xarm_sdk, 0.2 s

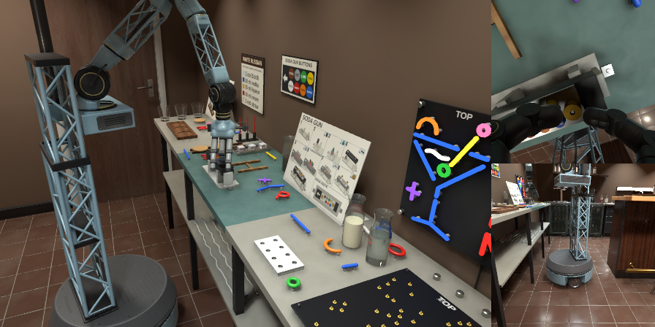R 448 -373 1009, 0 0 -100, -63 -78 0, 22, tips 0 -24 158, 30 119 162, 0 22 160, -30 119 162. Base. Camera -292 -1567 1554, 54 76 -37, 81 -58 0
arm.set_servo_cartesian([448.2, -372.6, 1008.8, -180.0, 0.0, -39.0])
arm.set_gripper_position(125)
arm.move_thumb(0.0, -24.1, 158.0)
arm.move_index(30.3, 118.8, 161.9)
arm.move_middle(0.0, 21.6, 160.5)
arm.move_ring(-30.3, 118.8, 161.7)
base.move(0.0, 0.0, 0.0)

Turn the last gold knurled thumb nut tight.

arm.set_servo_cartesian([448.2, -372.7, 1008.6, -180.0, 0.0, -32.5])
arm.set_gripper_position(123)
arm.move_thumb(0.0, -23.6, 158.0)
arm.move_index(30.3, 124.8, 156.9)
arm.move_middle(0.0, 21.7, 160.4)
arm.move_ring(-30.3, 123.6, 157.2)
base.move(0.0, -0.1, 0.0)
